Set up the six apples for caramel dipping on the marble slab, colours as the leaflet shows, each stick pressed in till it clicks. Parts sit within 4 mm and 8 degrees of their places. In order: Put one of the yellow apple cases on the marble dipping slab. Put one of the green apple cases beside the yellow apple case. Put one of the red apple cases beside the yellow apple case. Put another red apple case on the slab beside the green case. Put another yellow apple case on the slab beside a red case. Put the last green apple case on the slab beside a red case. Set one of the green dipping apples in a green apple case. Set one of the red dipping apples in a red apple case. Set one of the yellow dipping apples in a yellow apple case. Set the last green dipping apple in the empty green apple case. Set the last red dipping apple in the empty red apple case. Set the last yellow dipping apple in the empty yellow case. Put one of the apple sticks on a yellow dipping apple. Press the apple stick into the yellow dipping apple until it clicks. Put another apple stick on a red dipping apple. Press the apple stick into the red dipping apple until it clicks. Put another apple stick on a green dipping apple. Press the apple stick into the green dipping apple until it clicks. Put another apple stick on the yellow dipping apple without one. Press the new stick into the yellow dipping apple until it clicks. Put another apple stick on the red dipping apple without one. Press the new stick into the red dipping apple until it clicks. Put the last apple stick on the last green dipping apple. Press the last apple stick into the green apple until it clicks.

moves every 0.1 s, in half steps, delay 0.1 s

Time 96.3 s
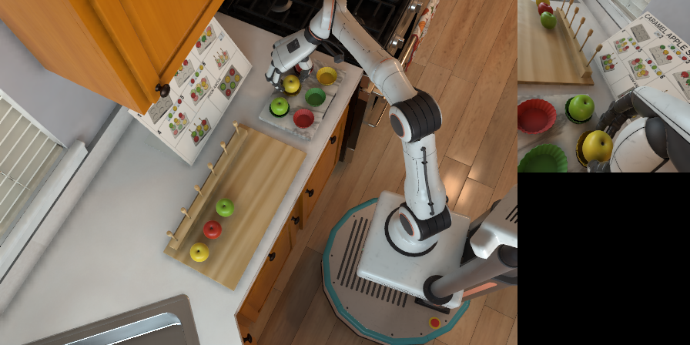C569 R499852462500600499403500475047t521532676i534601678m509600677r486560580l469560572e573769383

hold
Rt502509499m500496499r500501499
hold
hold
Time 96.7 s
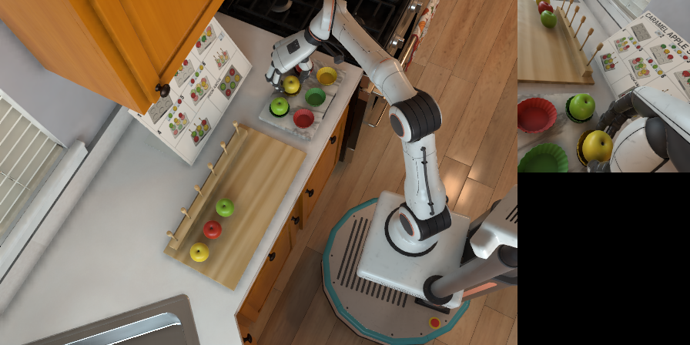C569 R499852462500600500403499475047t521531676i534601678m509599677r486561579l469560572e573769383

R502498496
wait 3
Rt501505499i500497499m500499499
R499500497t501500500i500499500m500499500
Rt500499500i500501500m500501500
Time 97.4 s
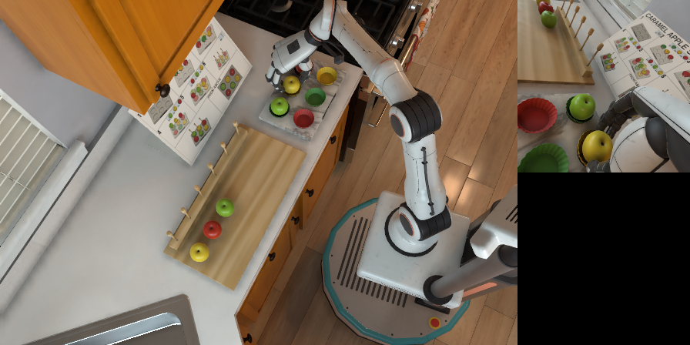C569 R499852462500600500403499475048t521531677i534601678m509599677r486561579l469560572e573768383

R502500496t500499500i500502500m500502500
Rt500498500i500503500m500503500
R501496498t500497500i500503500m500503500
R501482498t500492500i500508500m500509501r500498505l501498505
